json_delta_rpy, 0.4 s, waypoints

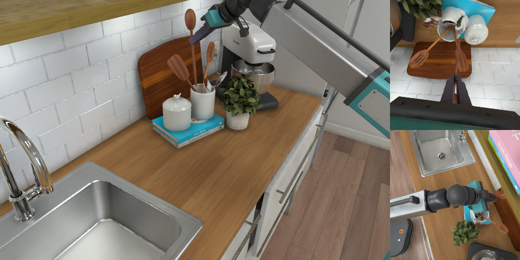R 960 279 370, 70 27 -66, -32 95 5, 10. Camera 7 829 692, 72 -43 -55, -49 -87 3

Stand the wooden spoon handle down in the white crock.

{"arm": {"position": {"x": -2.5, "y": -9.0, "z": -14.3}, "rotation": {"roll": -7.7, "pitch": -2.4, "yaw": 2.5}, "grip": 0.00}}
